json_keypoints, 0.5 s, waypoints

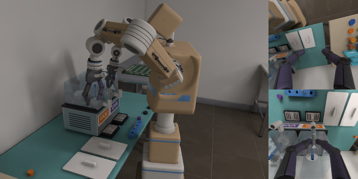R 373 -148 359, 20 -3 -98, 26 97 2, 6, tips 0 -10 146, 0 13 146. L 348 331 474, 8 -4 -100, 42 91 0, 48, tips 0 33 146, 0 -32 146. Base. Camera 106 1172 868, 7 -93 -37, -100 -9 3
{"right": {"points": [348.5, -143.6, 476.7, 369.7, -160.3, 359.0, 376.4, -134.9, 359.6], "thumb": [0.0, -10.3, 145.6], "index": [0.0, 12.7, 145.8]}, "left": {"points": [337.7, 335.8, 593.1, 362.2, 362.4, 473.7, 333.2, 300.4, 473.5], "thumb": [0.0, 33.0, 146.1], "index": [0.0, -32.1, 146.4]}, "base": [0.0, 0.0, 0.000]}

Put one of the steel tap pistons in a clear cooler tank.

{"right": {"points": [348.0, -144.8, 461.2, 370.2, -158.5, 343.6, 375.3, -139.2, 344.0], "thumb": [0.0, 1.4, 140.4], "index": [0.0, -5.1, 137.7]}, "left": {"points": [337.3, 335.6, 593.3, 361.8, 362.5, 473.9, 332.6, 300.3, 473.7], "thumb": [0.0, 33.3, 145.4], "index": [0.0, -31.9, 146.4]}}
